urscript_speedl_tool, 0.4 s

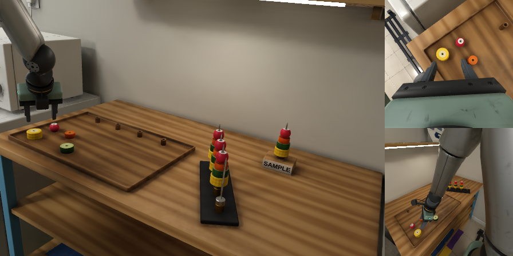R -430 362 941, -23 87 44, 88 0 48, 60. Base. Camera 454, 3 36 93, 100 -8 0

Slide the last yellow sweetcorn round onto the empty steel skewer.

speedl(in_tool([0.053, -0.046, 0.087, 0.00, 0.00, 0.00]), a=5)
rq_move(116)
set_base([0.000, 0.000, 0.000])
